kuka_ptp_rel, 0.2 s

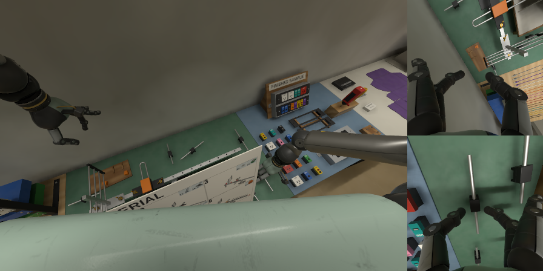R joints 57 65 -105 104 -48 -20 14, 348 -342 60, -2 7 -100, -32 94 7, 34, tips 0 -27 145, 23 98 133, 0 25 146, -23 101 131. L joints 139 70 -135 120 -84 14 125, 421 396 411, 0 -1 -100, -98 17 0, 39, tips 0 29 145, 23 -93 137, 0 -28 146, -23 -103 129. Torso joints 934. Base. Camera 122 -4 846, 52 -4 -85, -7 -100 0

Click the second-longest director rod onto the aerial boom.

R: PTP_REL {A1 -1.51, A2 -1.13, A3 -0.33, A4 -1.93, A5 2.22, A6 -0.08, A7 -1.51}
R: GRIP(22.5)
R: SET_thumb({thumb_x 0.0, thumb_y 0.6, thumb_z 0.0})
R: SET_index({index_x 0.0, index_y 0.4, index_z 0.7})
R: SET_middle({middle_x 0.0, middle_y 1.1, middle_z 0.0})
R: SET_ring({ring_x 0.0, ring_y -0.7, ring_z 0.6})
L: PTP_REL {A1 0.03, A2 0.04, A3 0.01, A4 0.06, A5 -0.03, A6 -0.01, A7 0.03}
